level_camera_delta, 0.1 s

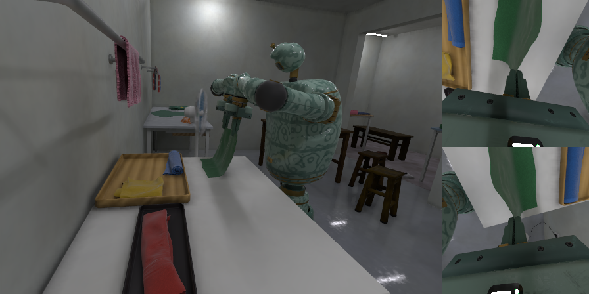R 32 200 1144, -12 99 -4, -97 -12 -22, 2. L 68 201 990, -11 99 -1, 97 11 23, 2. Base. Camera 386, 1 26 97, 100 -6 0

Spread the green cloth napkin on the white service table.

R515514503502500495503 L514514503501500495503 B500500500
